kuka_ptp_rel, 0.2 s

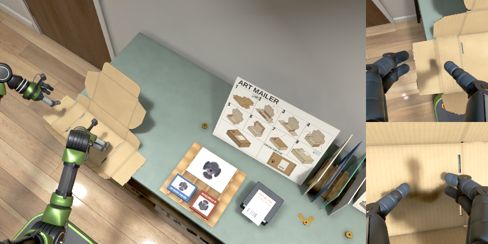R joints -21 11 98 22 -78 106, 584 -31 825, 38 -16 -91, -6 -99 15, 54, tips 0 -36 145, 12 35 146, -12 35 146. L joints 14 16 101 51 -109 70, 609 236 904, 46 -13 -88, -29 -96 0, 55, tips 0 36 146, 12 -36 147, -12 -36 147. Torso joints 583. Base. Camera 306 -663 2207, 36 26 -90, 58 -82 0

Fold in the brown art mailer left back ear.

R: GRIP(65.4)
L: PTP_REL {A1 0.66, A2 4.92, A3 -8.55, A4 0.78, A5 3.27, A6 4.39}
L: GRIP(55.3)
